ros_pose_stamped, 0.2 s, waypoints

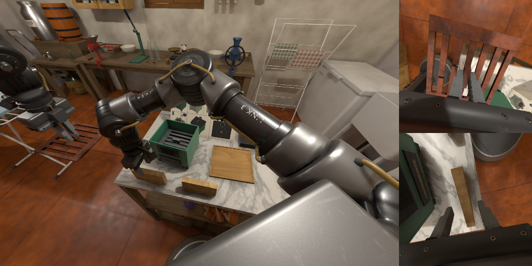R 483 75 128, 0 0 -100, -82 57 0, 50. L 593 264 292, 0 0 -100, 82 -58 0, 12. Base. Head -23 46. Camera 126 -30 636, 64 -27 -72, -38 -92 0
right_pose: {position: {x: 0.4831, y: 0.0749, z: 0.1277}, orientation: {x: 0.464, y: -0.886, z: 0.000, w: 0.001}}
right_gripper: {position: 0.0497}
left_pose: {position: {x: 0.5930, y: 0.2641, z: 0.2923}, orientation: {x: -0.888, y: -0.459, z: 0.002, w: 0.001}}
left_gripper: {position: 0.0117}
base: {forward: 0.0000, left: 0.0000, turn_left: 0.000}
head: {pan: -0.393, tilt: 0.801}

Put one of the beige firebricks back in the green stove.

right_pose: {position: {x: 0.4828, y: 0.0742, z: 0.1278}, orientation: {x: 0.464, y: -0.886, z: 0.000, w: 0.000}}
left_pose: {position: {x: 0.5923, y: 0.2636, z: 0.2953}, orientation: {x: -0.888, y: -0.459, z: 0.001, w: 0.001}}
left_gripper: {position: 0.0000}
base: {forward: -0.0001, left: 0.0000, turn_left: 0.000}
head: {pan: -0.391, tilt: 0.800}
